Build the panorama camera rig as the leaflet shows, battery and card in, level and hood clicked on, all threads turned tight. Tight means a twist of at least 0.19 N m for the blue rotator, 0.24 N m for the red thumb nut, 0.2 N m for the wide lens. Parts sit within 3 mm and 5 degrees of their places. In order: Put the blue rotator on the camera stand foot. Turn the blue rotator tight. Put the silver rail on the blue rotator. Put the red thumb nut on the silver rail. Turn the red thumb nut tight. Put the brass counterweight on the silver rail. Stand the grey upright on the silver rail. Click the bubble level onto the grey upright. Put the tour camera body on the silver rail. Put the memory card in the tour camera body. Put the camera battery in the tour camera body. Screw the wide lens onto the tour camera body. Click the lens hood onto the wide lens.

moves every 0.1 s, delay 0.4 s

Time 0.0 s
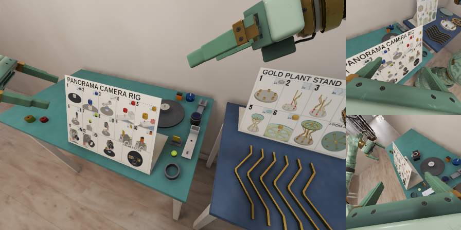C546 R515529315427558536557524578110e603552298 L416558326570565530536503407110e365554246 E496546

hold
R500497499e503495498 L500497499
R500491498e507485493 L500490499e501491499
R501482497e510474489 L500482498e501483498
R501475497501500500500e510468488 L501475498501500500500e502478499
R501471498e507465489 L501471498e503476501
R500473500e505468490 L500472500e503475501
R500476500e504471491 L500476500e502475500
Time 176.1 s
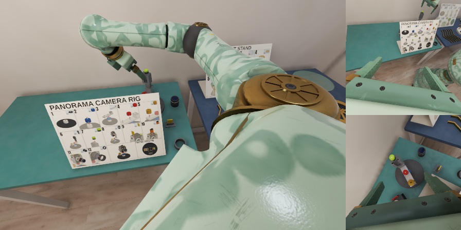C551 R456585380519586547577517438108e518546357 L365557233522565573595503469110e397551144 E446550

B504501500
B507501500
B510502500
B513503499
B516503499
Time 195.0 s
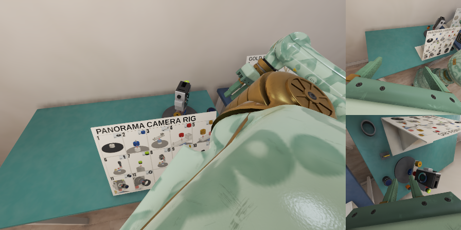C551 R556596349450586496414450497030e610561285 L365557233522565573595503469110e397551144 E446550

R492543488483538488500e483543492
R485548489487538491500e479545487
R481549490490537493500e478540482
R479546492493534495500e477535480
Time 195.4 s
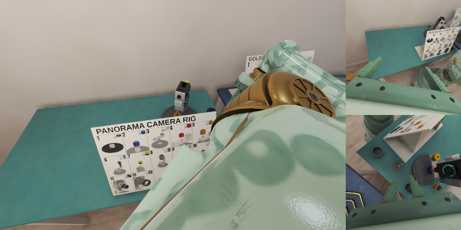C551 R560608343462591484417474549030e607569285 L365557233522565573595503469110e397551144 E446550

R481540494496529497500e476531480
R485530496498521499500e480524483
R490519498499514500500e486516488
R495509499500507500500
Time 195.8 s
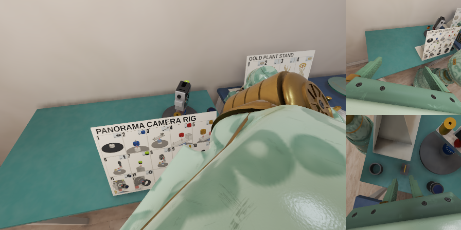C551 R553628338465592486453496588030e598586278 L365557233522565573595503469110e397551144 E446550

R499503500500502500500
hold
hold
hold
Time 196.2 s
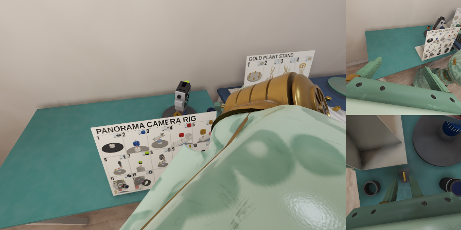C551 R548639337463592492479500598030e592593273 L365557233522565573595503469110e397551144 E446550

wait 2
R499504499500501500500
R497509499500502500500
R495514499500502500500
R495516500501502500500
R496514499e487511494
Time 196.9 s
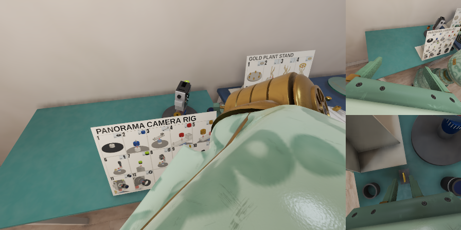C551 R548640337463593492480500598030e592594273 L365557233522565573595503469110e397551144 E446550

R498509499
R499504500
hold
hold
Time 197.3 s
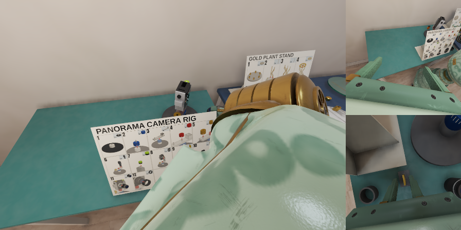C551 R546646337463593494482500598030e588598271 L365557233522565573595503469110e397551144 E446550

R500499500500500500470
hold
hold
hold
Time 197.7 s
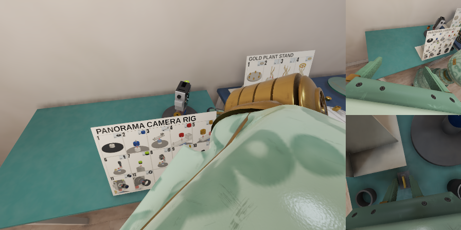C551 R545648337463593494483499598030e586599270 L365557233522565573595503469110e397551144 E446550

hold
hold
R500497500
R500493500
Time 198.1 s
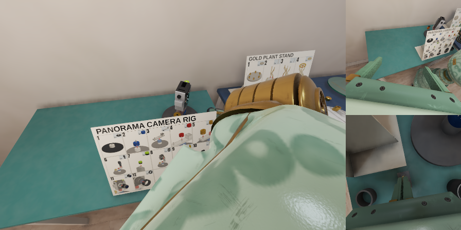C551 R545648337463593494483500598002e587599270 L365557233522565573595503469110e397551144 E446550

R500486502501500500500
R500479505502499501500
R499471514504498502500e510491513
R498466523507497504500e509492519
R497462534510495505500e508494525
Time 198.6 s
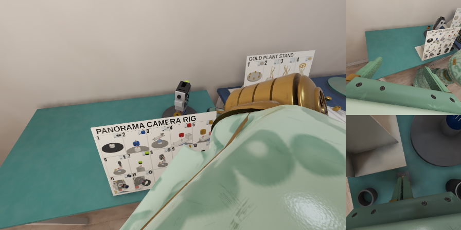C551 R545645337463593494483499598002e588597271 L365557233522565573595503469110e397551144 E446550

R496460540512493506500e506495529
R495459543514492505500e503496532
R494459544516491504500e500497532
R492459545519489502500e496499534
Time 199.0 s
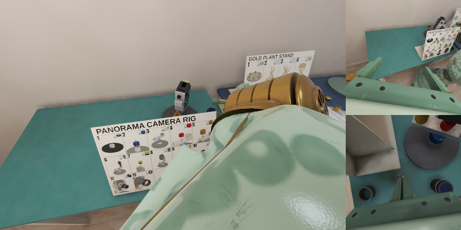C551 R544631346459591501478489597002e593594278 L365557233522565573595503469110e397551144 E446550

R489460545521486501500e492500536
R487461544523484498500e488501537
R486462544524482495500e486500537
R485463542526480492500e484499537
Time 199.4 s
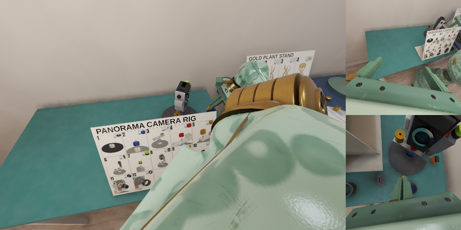C551 R542614364452587515467466588002e593592293 L365557233522565573595503469110e397551144 E446550

R484465540528477489500e482499535
R483468536529475485500e482498533
R483471533529473482500e482496530
R483475527528471479500e484495526
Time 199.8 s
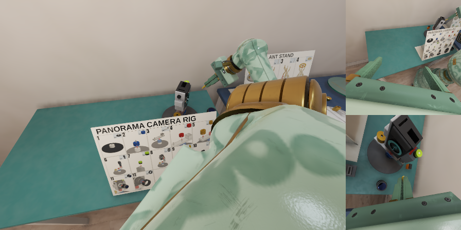C551 R536598382451581532444443560002e588591309 L365557233522565573595503469110e397551144 E446550

R483478521527469477500e486495522
R484483515526467475500
R484486511525466473500
R485490506523465472500
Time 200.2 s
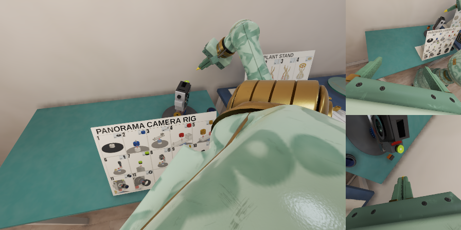C551 R529585396455576546416446509002e581589321 L365557233522565573595503469110e397551144 E446550

R486492502521464471500
R487494498520463470500e497493509
R488496495519463470500e497495507
R489498492517462471500e500495505
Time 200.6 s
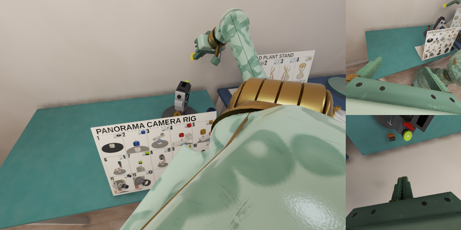C551 R522579401460574554413487452002e577586328 L365557233522565573595503469110e397551144 E446550

R491500489515461471500e502493504
R491501487514460471500e502494503
R492502486514460472500
R493503484513460473500
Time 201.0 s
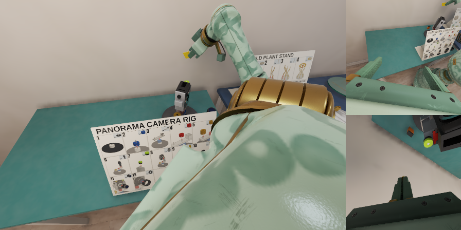C551 R517577399463575554454536419002e577583331 L365557233522565573595503469110e397551144 E446550

R494503482512459474500
R494503481512458476500
R495504480511457477500e500501500
R496505480510457477500e500502500
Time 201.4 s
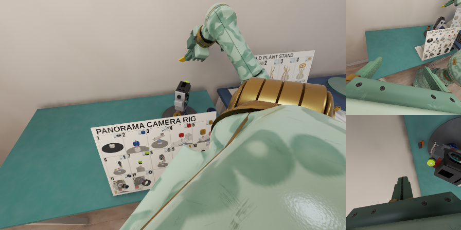C551 R514578393465579550523559423002e578581332 L365557233522565573595503469110e397551144 E446550

R496505479510457478500e500499501
R497504479510457480500e500500499
R497504478510457482500e499503498
R497504478510456484500e498506497
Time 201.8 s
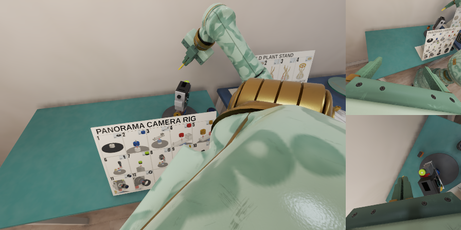C551 R511580385464583542578551466002e578580332 L365557233522565573595503469110e397551144 E446550

R498505477509455486500e498507496
R498505477509455487500e499506496
R499505477509456488500e499503498
R499504479508458488500e501499500
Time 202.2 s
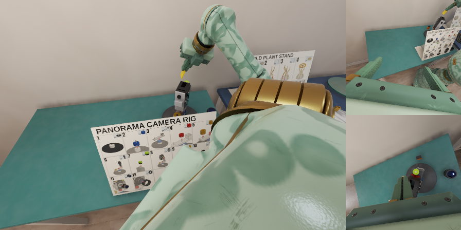C551 R510582376463587534592528528002e578582331 L365557233522565573595503469110e397551144 E446550

R499503481507463489500e505493501
R500502486505473492500e506493501
R501502491503483495500e503496501
R500501496501491498500
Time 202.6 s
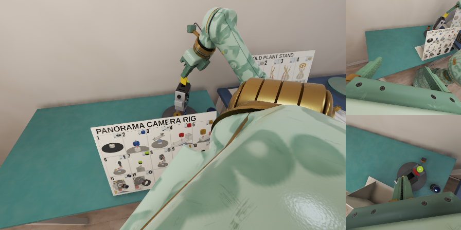C551 R509584367462590522559506580002e578583330 L365557233522565573595503469110e397551144 E446550

R500500498
hold
hold
hold
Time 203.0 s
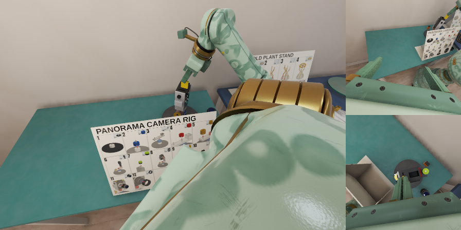C551 R509585363464592517534496594002e579582330 L365557233522565573595503469110e397551144 E446550

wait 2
R495502502
R490504504501500500500
R492505503
R497505501
R500505500
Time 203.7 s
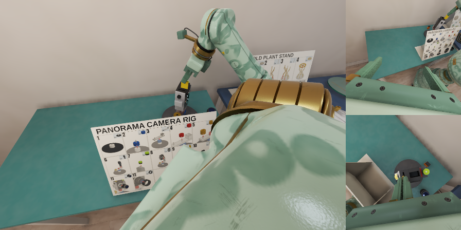C551 R509585363464592516534497594002e579582331 L365557233522565573595503469110e397551144 E446550

R501505500
R501505500
R500505500
hold
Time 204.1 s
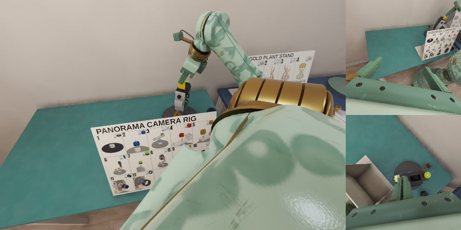C551 R506587364464592517534496594002e577584331 L365557233522565573595503469110e397551144 E446550

R500501500
hold
hold
R501501500
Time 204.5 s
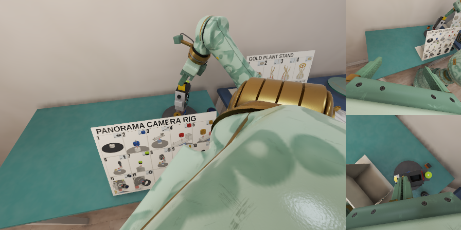C551 R506589364464592517534496594002e576586330 L365557233522565573595503469110e397551144 E446550

R501503500
R500507500
R500510500
R500511500
R500510500
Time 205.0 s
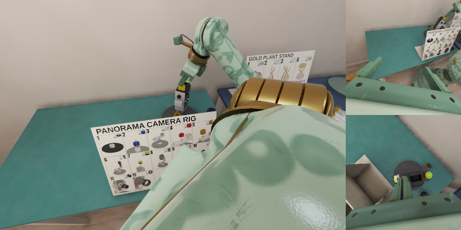C551 R506590364464592517534496594002e576586329 L365557233522565573595503469110e397551144 E446550

R500507500
R501505500
hold
R500501500500500500513
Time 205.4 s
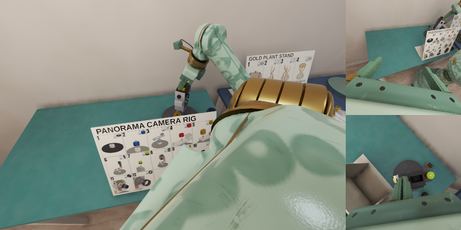C551 R506595364464592517534496594002e574590326 L365557233522565573595503469110e397551144 E446550

hold
hold
hold
R501500500
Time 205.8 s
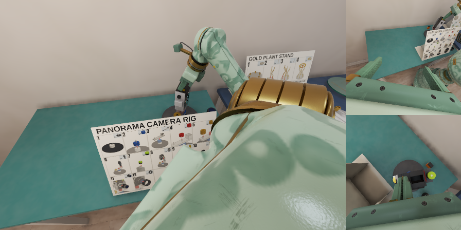C551 R506596364464592517534496594010e574592325 L365557233522565573595503469110e397551144 E446550

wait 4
R501495499
R503489500499502500500
R508482504497507502500
R512479511493513504507
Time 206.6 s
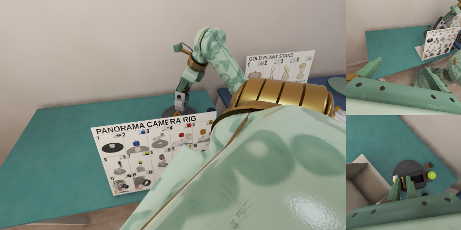C551 R506596364463592517534496594016e574592325 L365557233522565573595503469110e397551144 E446550

R517480520488523507500e510482508
R519483527484531509507e508485506
R519488529481537511500
R517491529480541511507
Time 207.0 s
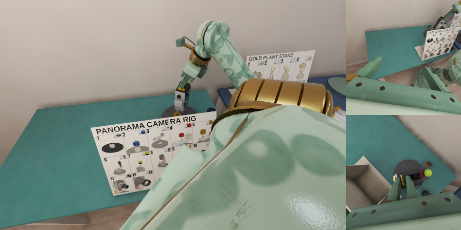C551 R509590366463591516543502590023e578585328 L365557233522565573595503469110e397551144 E446550

R515495527479542511500
R513498524478542511507
R511501521478542511500
R509502520477542510500
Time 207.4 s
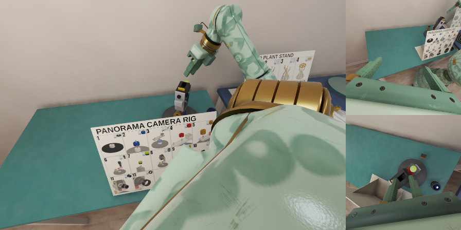C551 R517584377456589512578531554037e581579330 L365557233522565573595503469110e397551144 E446550

R507503518477542510500e503496500
R506504517476542510500e502498500
R505505516476541510500
R505506516475541510500
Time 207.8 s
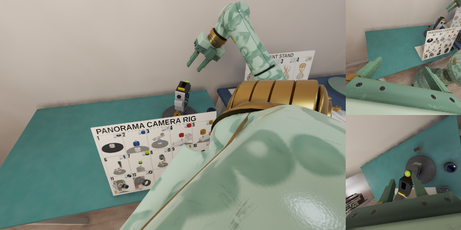C551 R521584387449585510584552488044e584575330 L365557233522565573595503469110e397551144 E446550

R504508514475541510500
R503510513474540511500
R503511513473540511500
R502512512473540511500
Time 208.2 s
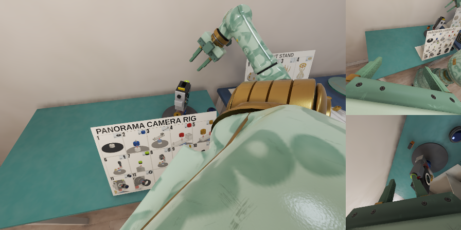C551 R524586394443581512551546427044e585574330 L365557232522565573595503469110e397551144 E446550

R501513511473539510500
R500514511472539511500
R499516510471539511500
R498518509471539511500
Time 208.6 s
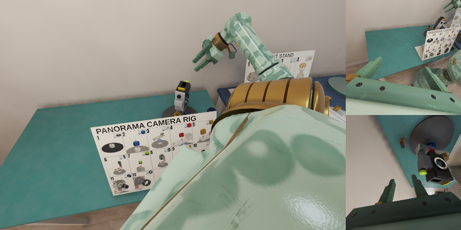C551 R524590400438577514494513401044e587572330 L365557232522565573595503469110e397551144 E446550

R497519508470538512500
R496521507470537512500
R496524507469537512500
R495526506468536511500
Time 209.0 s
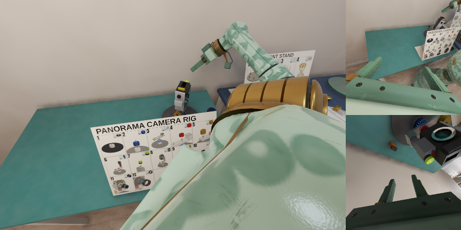C551 R524597404435574517444469423044e587572329 L365557233522565573595503469110e397551144 E446550

R493528504467535511500
R492530503466534511500
R491532502465533509500
R491533501465531507500
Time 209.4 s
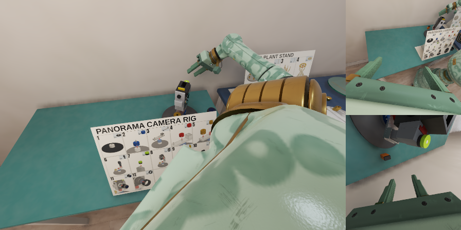C551 R522607407432571519427434483044e587571330 L365557233522565573595503469110e397551144 E446550

R491533500465528505500
R492533498465526502500
R494529498467523499500
R495525498469520496500
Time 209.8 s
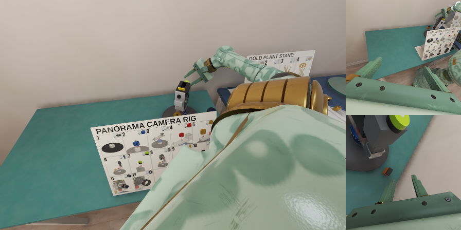C551 R518621409431571514444434550044e584569335 L365557233522565573595503469110e397551144 E446550

R497520498472517493500
R498517497476513492500
R498512498482509494500
R498507498488506496500
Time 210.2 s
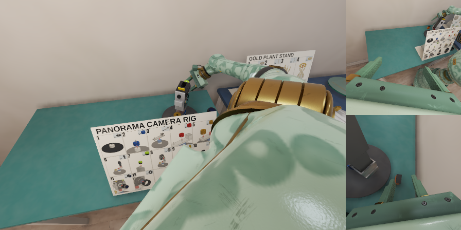C551 R515633408433575501468470590044e574569342 L365557233522565573595503469110e397551144 E446550

R499503499
R501501499499501499500
hold
R500499500
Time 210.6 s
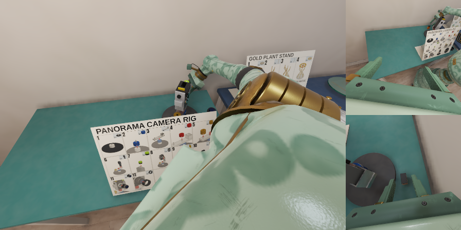C551 R513639407439578488480499598044e563573346 L365557232522565573595503469110e397551144 E446550

hold
hold
hold
R498503500
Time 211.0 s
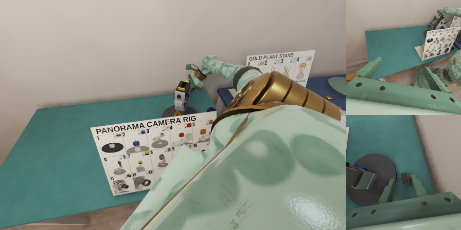C551 R513639407440579488481500598044e562573346 L365557233522565573595503469110e397551144 E446550

R496507500500501500500
R493511499500502501500
R492513499
R493511500501501500500
R495507500
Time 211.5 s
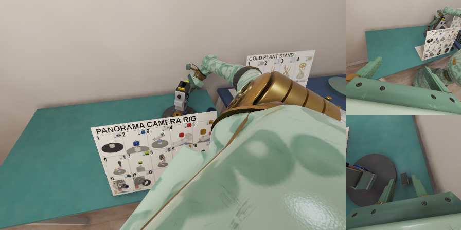C551 R513640407439579488481500598044e561574346 L365557233522565573595503469110e397551144 E446550

R498503499
hold
hold
R501499500500500500460
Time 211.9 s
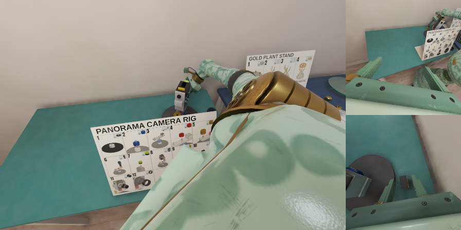C551 R510645407439579490483499599044e559577346 L365557232522565573595503469110e397551144 E446550

R500500500500500500460
R500500500500500500476
hold
hold
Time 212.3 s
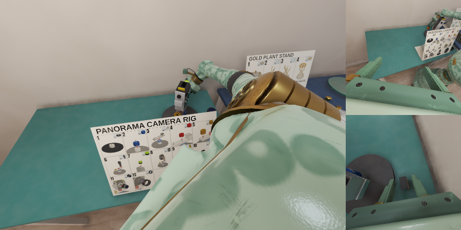C551 R509645407439579490483499599039e559577346 L365557233522565573595503469110e397551144 E446550

hold
R500495500
R499489500501499502500
R495478500505495505500
R490469499510490508500
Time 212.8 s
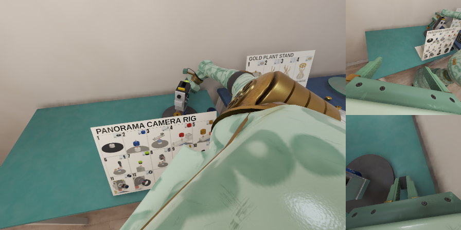C551 R509645407439579490483499599017e559577346 L365557233522565573595503469110e397551144 E446550

R483461498516485511500
R478456497520480514500
R475452497524475514500
R473451496528472512500
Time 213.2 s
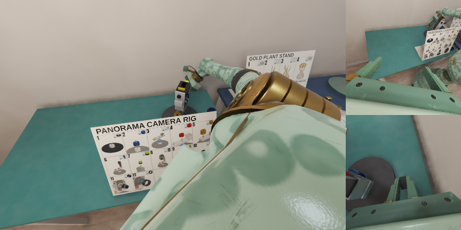C551 R507637407435576491476491597017e564574345 L365557232522565573595503469110e397551144 E446550

R472451495532470508500
R472453494534469505500
R472456495535469502500
R472460495535469499500
